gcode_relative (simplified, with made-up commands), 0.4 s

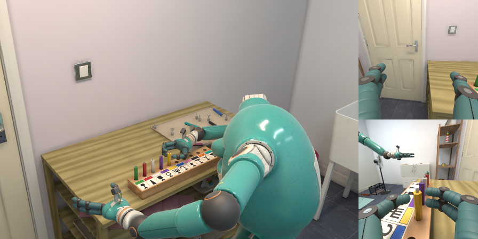R 388 -125 97, 43 90 -3, 91 -42 1, 26, tips 0 -23 129, 12 21 130, -12 20 130. L 537 332 204, 83 -55 -5, -55 -83 -6, 126, tips 0 75 145, 12 -74 147, -12 -74 147. Base. Camera 102 1246 977, 16 -88 -45, -98 -19 3

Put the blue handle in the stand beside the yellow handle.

T1 G91 G1 X-12.0 Y-30.4 Z24.0 A-2.5 B-0.3 C0.5 S26.3
